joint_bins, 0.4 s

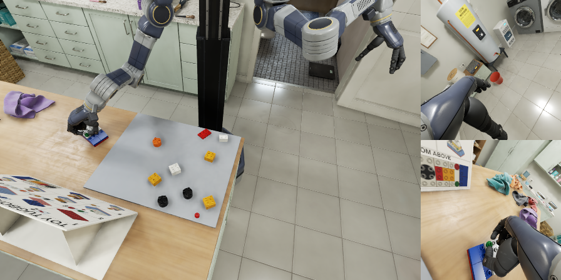R joints 64 33 -56 97 -11 -102 68, 439 -464 36, 1 -6 -100, 16 -98 6, 8, tips 18 31 106, 18 64 108, 6 44 73, -10 41 64, -22 39 58. L joints 22 99 73 106 -67 -95 -74, 242 589 261, 0 0 -100, -62 -78 -1, 96, tips 15 12 123, 21 -106 124, 4 -106 125, -13 -107 122, -28 -104 102. Torso joints 589. Base. Camera 1008 10 702, -65 0 -76, -3 100 2

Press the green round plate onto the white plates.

126 131 131 131 130 123 126 20 128 128 128 128 127 127 128 128 129 128 128 129 129 127 129 128 128 128 128 128 128 128 255 128 128 128 128 128 128 128 128 128 128 128 128 128 128 128 128 128 128 128
